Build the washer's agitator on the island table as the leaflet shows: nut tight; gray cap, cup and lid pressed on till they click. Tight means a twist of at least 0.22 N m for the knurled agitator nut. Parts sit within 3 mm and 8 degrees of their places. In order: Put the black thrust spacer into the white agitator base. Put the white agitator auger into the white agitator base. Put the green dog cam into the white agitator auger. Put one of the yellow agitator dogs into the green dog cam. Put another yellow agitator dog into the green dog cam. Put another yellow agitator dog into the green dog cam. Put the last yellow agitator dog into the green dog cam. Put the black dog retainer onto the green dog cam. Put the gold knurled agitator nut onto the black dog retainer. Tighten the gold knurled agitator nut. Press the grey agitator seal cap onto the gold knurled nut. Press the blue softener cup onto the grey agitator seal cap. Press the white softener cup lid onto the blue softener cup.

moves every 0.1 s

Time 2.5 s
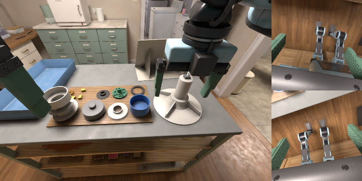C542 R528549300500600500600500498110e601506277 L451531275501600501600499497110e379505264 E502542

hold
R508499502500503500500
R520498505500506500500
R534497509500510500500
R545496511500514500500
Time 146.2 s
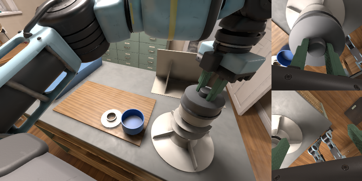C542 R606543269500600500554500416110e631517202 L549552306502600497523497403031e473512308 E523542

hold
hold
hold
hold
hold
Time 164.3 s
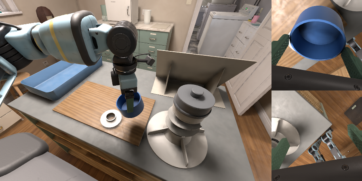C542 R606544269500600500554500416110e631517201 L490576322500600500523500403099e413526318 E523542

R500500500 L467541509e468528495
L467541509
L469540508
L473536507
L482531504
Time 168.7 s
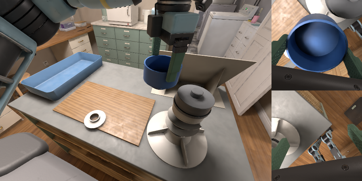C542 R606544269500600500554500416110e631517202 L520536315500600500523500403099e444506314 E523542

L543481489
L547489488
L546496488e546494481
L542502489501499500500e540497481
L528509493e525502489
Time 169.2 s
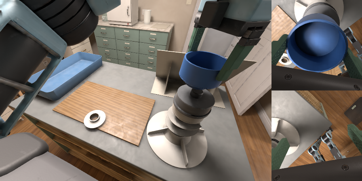C542 R606544269500600500554500416110e631517202 L543532309499600500523500403099e469502305 E523542

L513514497
L503511500
hold
hold
hold
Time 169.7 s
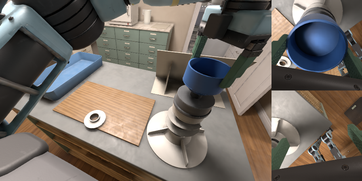C542 R606544269500600500554500416110e631517202 L545536308500600500523500403099e471504305 E523542

hold
hold
L499500500
hold
L500501499
L500502499
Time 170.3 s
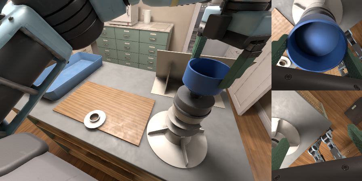C542 R606544269500600500554500416110e631517202 L544536308500600500523500403099e471504305 E523542

L500504500
L500505500
L500506500
L499506500
L499506500
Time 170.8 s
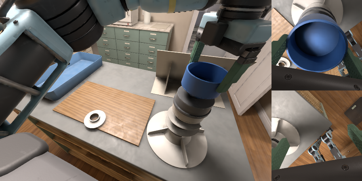C542 R606544269500600500554500416110e631517202 L544539308500600500523500403099e470505306 E523542

L500505500
L500505500
L500505500
L500505501
L500505501
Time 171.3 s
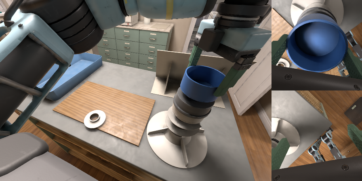C542 R606544269500600500554500416110e631517202 L544542308500600500523500403099e470507307 E523542

L500505500
L500508501
L500510501
L500512501
L500514501
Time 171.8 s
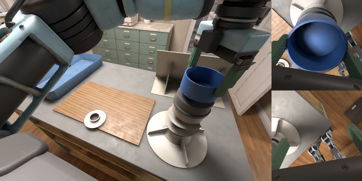C542 R606544269500600500554500416110e632517202 L544542308501600500524500403099e470507308 E523542

L500516501
L500518501
L501500501500500500500
L500500502
L500500501500500501500
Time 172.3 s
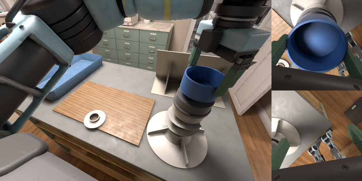C542 R606544269500600500554500416110e631517201 L544542308501600500524499403099e469508308 E523542

hold
hold
hold
L500500500500501501511
hold
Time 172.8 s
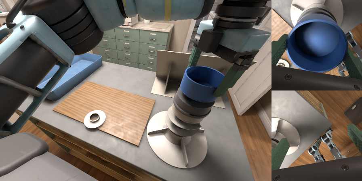C542 R606544269500600500554500416110e631517201 L544542308501600500523500403099e470508308 E523542

hold
hold
hold
hold
hold
hold
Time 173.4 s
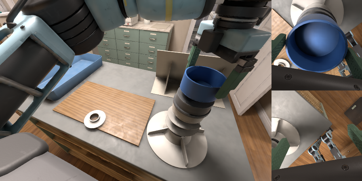C542 R606544269500600500554500416110e631517202 L544542308500600500523500403110e470508307 E523542

L500487500
L499472500
L496464501
L490468502
L474493505e475493508
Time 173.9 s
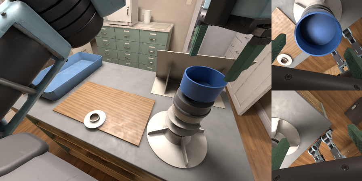C542 R606544269500600500554500416110e631517202 L542529309500600500523500403110e470502304 E523542

L459521509
L450536511
L448539510
L448539509e444522519
L448539508499500501460e445521513
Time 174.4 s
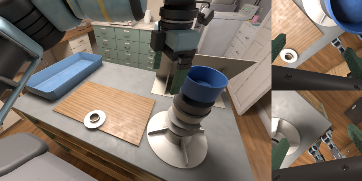C542 R606544269500600500554500416110e631517201 L517546314501600501523501403110e442511316 E523542

L448539509499500501460
L448539510499500500460
L449539510
L449539509
L448539509e449523489
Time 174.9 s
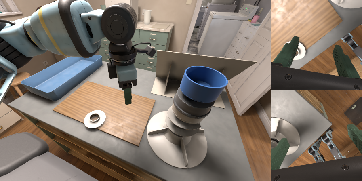C542 R606544269500600500554500416110e631517201 L489568319500600500523500403064e412525318 E523542

L449538509e450520484
L449538509
R500500500 L449538509
L452537509
L456537508
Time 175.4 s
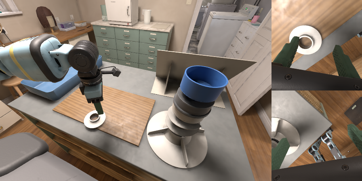C542 R606544269500600500554500416110e631517201 L461588324500600500523500403064e386537306 E523542

L467533506500500500500
L480528504
L491524502
L497522501500500500500
L498514500
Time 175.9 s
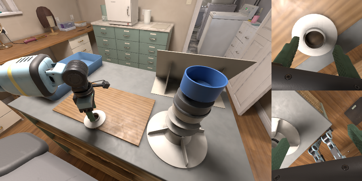C542 R606544269500600500554500416110e631517201 L451604326500600500523500403064e378543300 E523542

hold
hold
hold
hold
hold
L499508502e501497501
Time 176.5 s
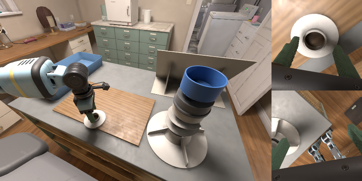C542 R606544269500600500554500416110e631517202 L450605326500600500523500403064e378544300 E523542

L498516503e502502501
L498518502e500505500
L499516501
L499509500
L500503500
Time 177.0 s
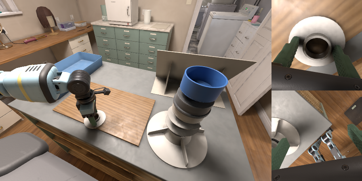C542 R606544269500600500554500416110e631517201 L450613327500600500523500403064e379545300 E523542

hold
L500500500500500500477
hold
hold
hold
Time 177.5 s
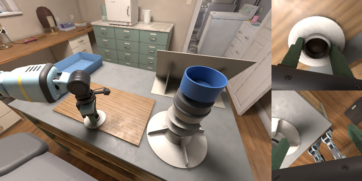C542 R606544269500600500554500416110e631517202 L450613327500600500523500403048e379545300 E523542

hold
hold
L501486500500500500490
L504472500
L510464498
L517461496
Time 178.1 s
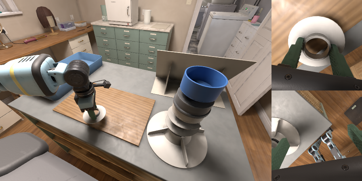C542 R606544269500600500554500416110e631517202 L453601327500600500523500403048e379543301 E523542

L526460495e519484516
L534460494e527481521
L537461493e532481522
L538462493e535481520
L538461493500500500500
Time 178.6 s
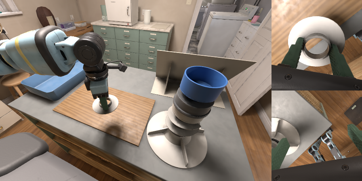C542 R606544269500600500554500416110e631517202 L472579323500600500523500403048e394533311 E523542

L538461493
L538460493
L538461493
L538461493e541473506
L538461494
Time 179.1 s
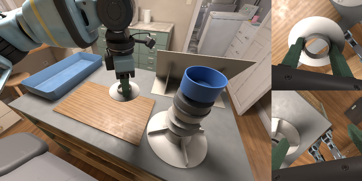C542 R606544269500600500554500416110e631517202 L492557319500600500523500403048e415521317 E523542

L538461494501500500500
L539462493
L539461493
L539462493e542475490
L541466492
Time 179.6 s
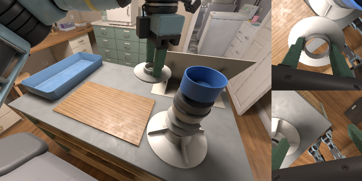C542 R606544269500600500554500416110e631517202 L514536315500600500523500403048e438508315 E523542

L543472492
L546481491
L549489491
L549496491e548494479
L544502491
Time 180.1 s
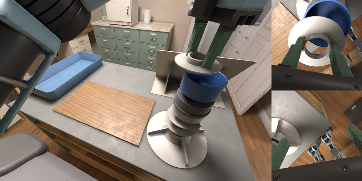C542 R606544269500600500554500416110e631517202 L539528310499600499523499403048e465501306 E523542

L529509494
L514514498
L503511501
hold
hold
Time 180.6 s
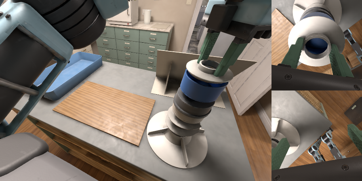C542 R606544269500600500554500416110e631517201 L545533309500600500523500403048e472503304 E523542

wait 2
L500500500
L500501499
L500503499
L500505500
L500505500
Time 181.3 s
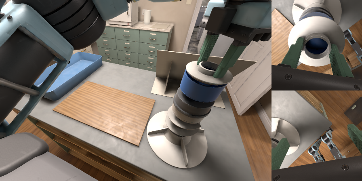C542 R606544269500600500554500416110e631517202 L545534308500600500522500403048e472504304 E523542

L500505500
L500505500
L500506500
L500506500
L500507500
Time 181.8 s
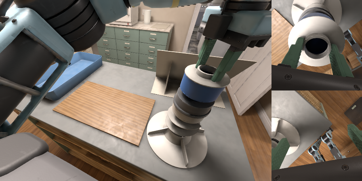C542 R606544269500600500554500416110e631517202 L545536308500600499523499403048e471505305 E523542

L500509500
L501511500
L501513501
L501515500
L501500501
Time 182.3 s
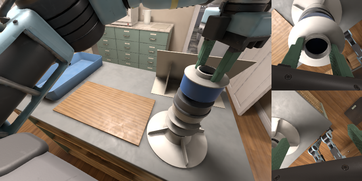C542 R606544269500600500554500416110e632517202 L545537309501600500523500403048e471505306 E523542

L501500501
hold
hold
hold
hold
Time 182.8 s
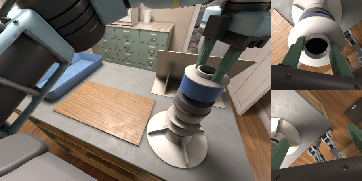C542 R606544269500600500554500416110e631517202 L545536308500600500523500403048e472505305 E523542

L501501500500500500516
hold
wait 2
L500500500
hold
hold
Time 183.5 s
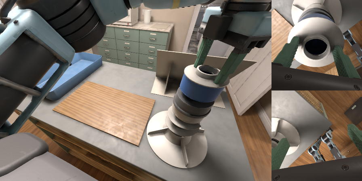C542 R606544269500600500554500416110e631517202 L545536308500600500523500403064e472505305 E523542

L497491501
L492483504
L480484510
L466491516
L456496521e460498516
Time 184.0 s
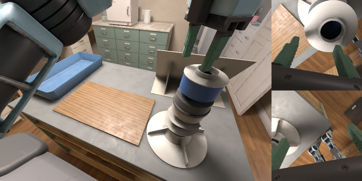C542 R606544269500600500554500416110e631517202 L534531313500600500523500403064e464504308 E523542

L453499522e455498514
L452504522500500501500e452497510
L453510522e453500508
L454515521
L457517520
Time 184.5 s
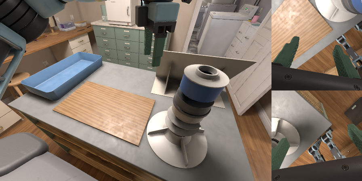C542 R606544269500600500554500416110e631517202 L509535325500600500523500403064e439505314 E523542

L466515516
L476511512
L488505506
hold
L500500500
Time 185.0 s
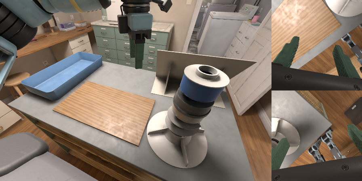C542 R606544269500600500554500416110e631517202 L500539330500600500523500403064e428509316 E523542

hold
hold
hold
hold
hold
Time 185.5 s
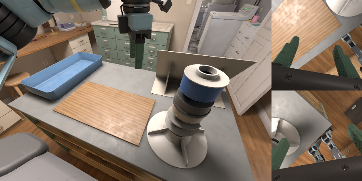C542 R606544269500600500554500416110e631517202 L500539330500600500523500403064e428509316 E523542

done
